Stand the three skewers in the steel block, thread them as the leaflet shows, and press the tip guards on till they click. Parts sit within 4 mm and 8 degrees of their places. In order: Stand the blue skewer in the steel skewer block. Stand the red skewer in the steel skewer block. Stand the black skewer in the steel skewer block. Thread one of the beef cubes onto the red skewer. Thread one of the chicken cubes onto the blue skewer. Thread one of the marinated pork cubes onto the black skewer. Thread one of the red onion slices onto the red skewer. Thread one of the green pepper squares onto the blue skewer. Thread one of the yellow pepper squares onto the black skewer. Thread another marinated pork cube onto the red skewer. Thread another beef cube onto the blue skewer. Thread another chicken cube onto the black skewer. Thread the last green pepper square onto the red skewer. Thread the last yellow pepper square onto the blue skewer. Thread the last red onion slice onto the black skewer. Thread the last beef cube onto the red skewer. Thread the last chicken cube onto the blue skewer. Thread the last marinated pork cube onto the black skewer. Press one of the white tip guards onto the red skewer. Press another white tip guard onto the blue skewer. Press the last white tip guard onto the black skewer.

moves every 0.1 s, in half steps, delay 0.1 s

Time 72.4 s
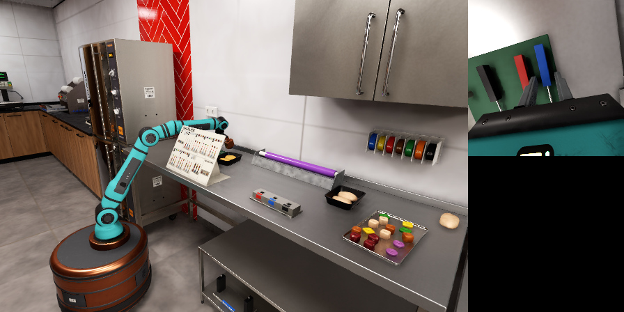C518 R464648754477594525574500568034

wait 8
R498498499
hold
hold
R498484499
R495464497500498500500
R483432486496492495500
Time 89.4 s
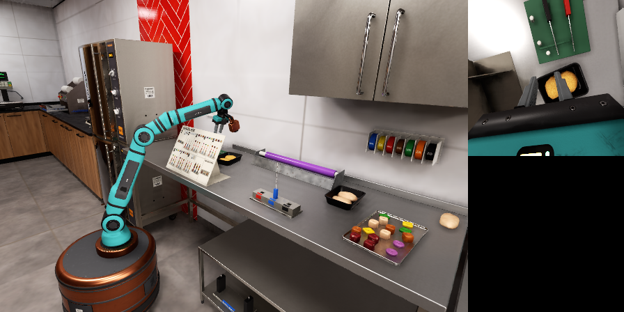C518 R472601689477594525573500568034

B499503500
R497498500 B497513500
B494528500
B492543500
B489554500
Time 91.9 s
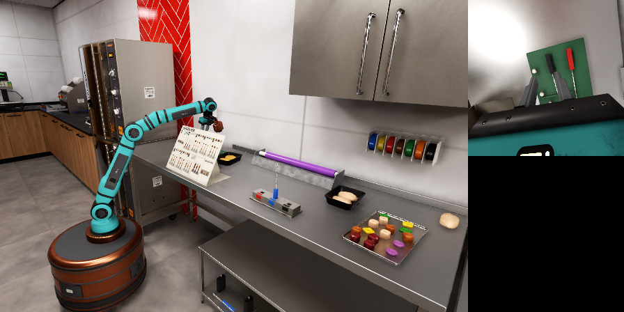C518 R445612732477594524573500568034

R566612569
R553602557
R534580539
R519560521
R507534507
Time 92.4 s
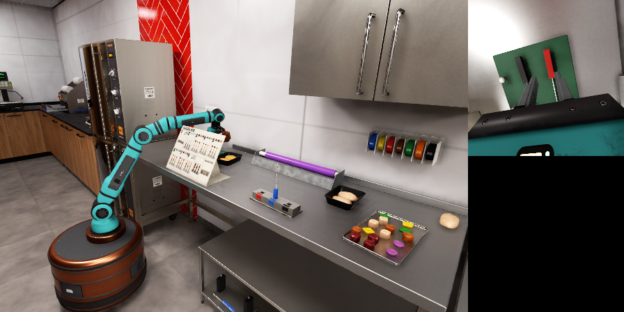C518 R457633745476594524573501569034

R500516503
hold
hold
hold
hold
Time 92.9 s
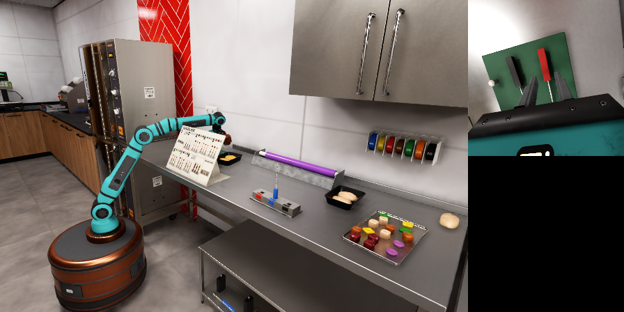C518 R459638746477594525573500568034

R496506499
R496518499
R494536501
R494550501501498498500
R494550501
R496542499
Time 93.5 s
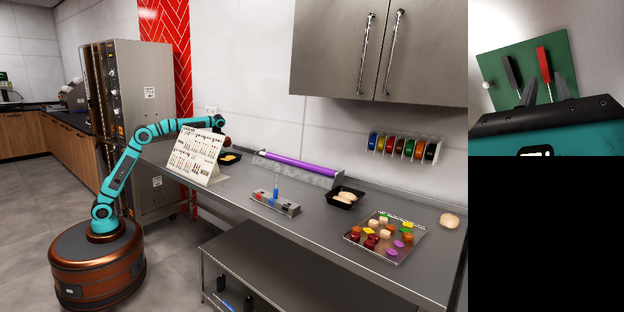C518 R458645746477594525573500569034

R496524499
hold
hold
hold
R497498500500500500466
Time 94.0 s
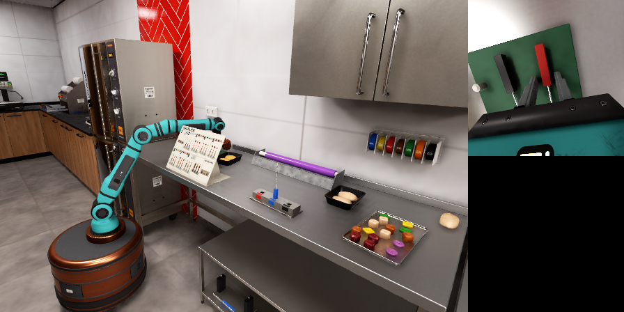C518 R458648746477594525572500569034

hold
hold
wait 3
R498484499
R499466494498500499500
R505434476493496493500
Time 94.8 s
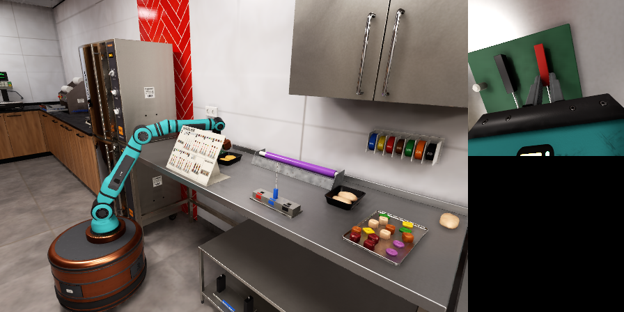C518 R458647746477594525572500569015

R511408451485490487500
R524390413476480475500
R534384380468474466500
R542384358463468457500
R544382347463466452500
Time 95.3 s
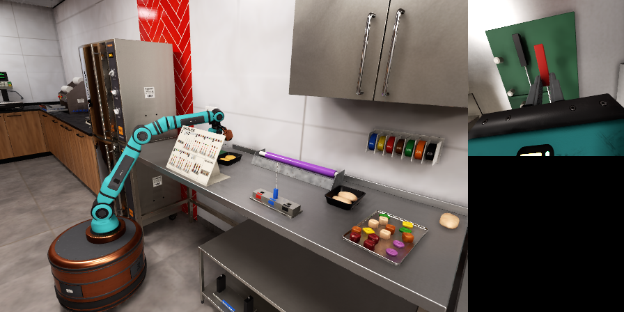C518 R463629730490599510564499577015

R548382343462464448500
R549380343465464446500
R551378343465464444500
R550378345468464443500
R553380343471466443500
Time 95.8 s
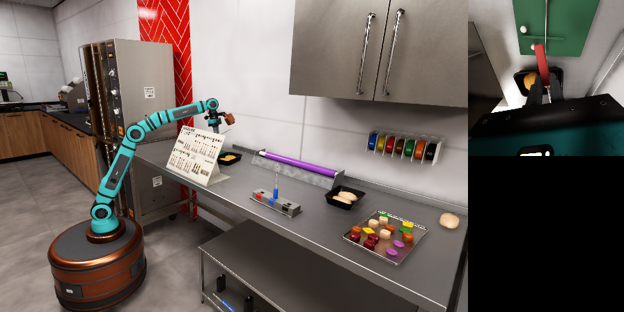C518 R472609704520598491546499589015

R550384343477464443500
R552392340480464443500
R551398336482464444500
R553408334485464448500
R554418331489464451500
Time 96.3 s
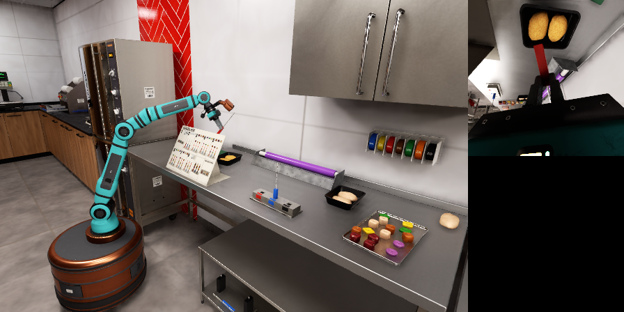C518 R483588672557581487522500597015

R554430328492464456500
R551440325495464460500
R549452323497466463500
R549462320499466465500
R550470321500466469500
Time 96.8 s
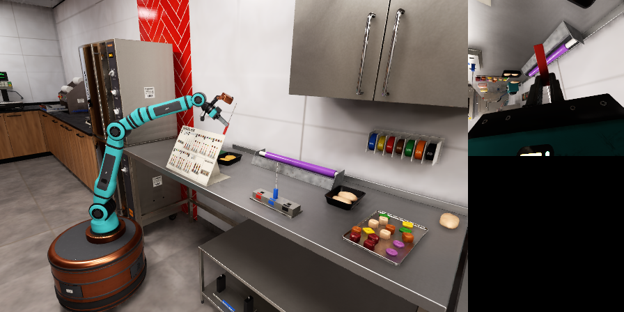C518 R492578643576565499501500600015

R550474321501466471500
R548478321504468474500
R547480322505468474500
R546488321506466474500
R545498323505464475500
